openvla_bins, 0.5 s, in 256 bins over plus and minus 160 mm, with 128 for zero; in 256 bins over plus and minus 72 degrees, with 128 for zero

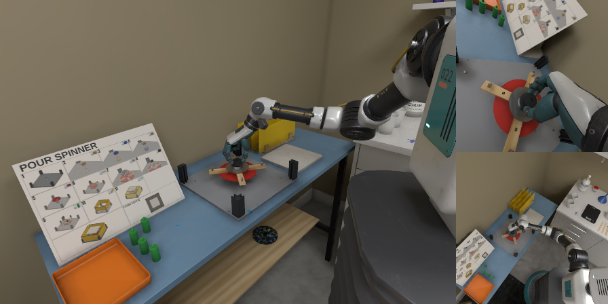R 37 30 1014, 6 90 43, -100 7 -1, 28, tips 15 27 124, 24 70 125, 6 71 126, -10 40 62, -21 40 56. Base. Camera 573, -5 -90 -44

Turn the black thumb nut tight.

128 128 127 133 198 162 35 128 128 127 128 128 128 128 128 128 128 128 125 127 129 125 128 128 128
